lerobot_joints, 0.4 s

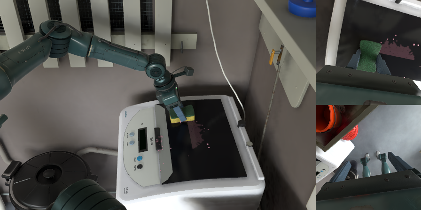R joints 104 10 -87 76 -77 98 -112, 480 1 1032, 0 0 -100, 0 -100 0, 110. L joints 98 92 -120 72 95 -44 2, 394 698 815, 39 18 -90, 39 -92 -1, 44. Torso joints 340. Camera 611 -163 1544, -26 74 -62, 94 34 1
{"right_j1.pos": 104.3, "right_j2.pos": 10.3, "right_j3.pos": -87.3, "right_j4.pos": 76.5, "right_j5.pos": -77.4, "right_j6.pos": 98.3, "right_j7.pos": -112.4, "right_grip.pos": 100, "left_j1.pos": 98.3, "left_j2.pos": 91.9, "left_j3.pos": -120.2, "left_j4.pos": 71.5, "left_j5.pos": 95.2, "left_j6.pos": -43.9, "left_j7.pos": 2.4, "left_grip.pos": 40, "t1.pos": 340.3}

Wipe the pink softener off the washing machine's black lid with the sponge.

{"right_j1.pos": 104.3, "right_j2.pos": 10.2, "right_j3.pos": -87.3, "right_j4.pos": 76.3, "right_j5.pos": -77.4, "right_j6.pos": 98.3, "right_j7.pos": -112.5, "right_grip.pos": 100, "left_j1.pos": 95.8, "left_j2.pos": 82.5, "left_j3.pos": -119.7, "left_j4.pos": 65.3, "left_j5.pos": 98.9, "left_j6.pos": -45.7, "left_j7.pos": 4.8, "left_grip.pos": 39, "t1.pos": 340.2}
